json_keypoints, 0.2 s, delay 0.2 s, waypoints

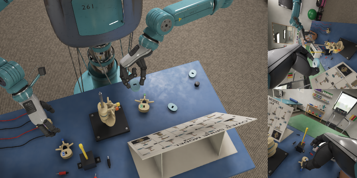R 471 -275 224, 1 33 -95, 100 -4 0, 65, tips 15 7 125, 24 87 125, 6 87 125. L 474 25 330, 54 -2 -84, 4 100 0, 17, tips 14 -25 125, 16 -70 125, 6 -45 65. Base. Camera 921 -142 1151, -45 17 -87, 32 95 1
{"right": {"points": [469.5, -313.9, 337.7, 428.8, -273.2, 224.1, 513.9, -276.4, 224.4], "thumb": [15.1, 6.8, 124.6], "index": [24.0, 86.9, 125.5], "middle": [6.4, 87.0, 125.3]}, "left": {"points": [409.0, 27.8, 430.5, 475.0, 44.1, 329.8, 473.5, 6.6, 329.8], "thumb": [14.5, -24.6, 124.5], "index": [15.8, -69.5, 125.3], "middle": [6.4, -44.7, 65.1]}, "base": [0.0, 0.0, 0.000]}

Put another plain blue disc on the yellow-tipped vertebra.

{"right": {"points": [469.5, -314.1, 337.8, 428.7, -273.2, 224.3, 513.8, -276.4, 224.5], "thumb": [15.2, 6.4, 124.6], "index": [24.0, 86.4, 125.5], "middle": [6.3, 86.5, 125.3]}, "left": {"points": [390.7, -61.9, 438.2, 456.9, -55.5, 337.7, 455.5, -77.0, 337.7], "thumb": [15.4, -31.6, 123.5], "index": [16.4, -63.8, 124.2], "middle": [6.4, -44.8, 65.1]}, "base": [-0.7, -0.2, 0.000]}
